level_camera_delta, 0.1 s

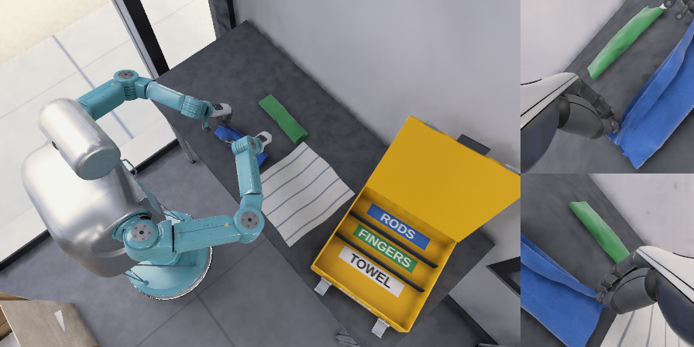R -47 1285 645, -1 100 0, 64 0 77, 0, tips 15 44 123, 23 53 125, 5 51 124. L -202 1288 775, 0 100 0, -81 0 -59, 0, tips 14 -41 124, 22 -50 126, 6 -50 126. Base. Camera 1339, -4 92 39, 100 4 0

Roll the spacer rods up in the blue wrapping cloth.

R505510505500500500500t503524488i496482492m500492496 L509507510500500500500t505469485i497520490m499512494 B500500500
